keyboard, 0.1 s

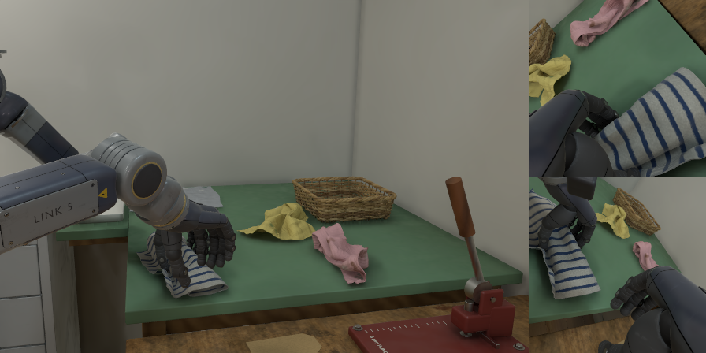R -100 297 706, 10 98 19, 43 -21 88, 39, tips 14 20 124, 21 74 126, 4 74 126, -12 75 122, -27 77 109. L -151 366 892, 0 100 0, -91 0 -41, 47, tips 16 -15 124, 21 -78 126, 4 -77 125, -13 -75 122, -27 -73 109. Base. Camera 385, 0 21 98, 100 -2 0

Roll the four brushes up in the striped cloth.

L> x15
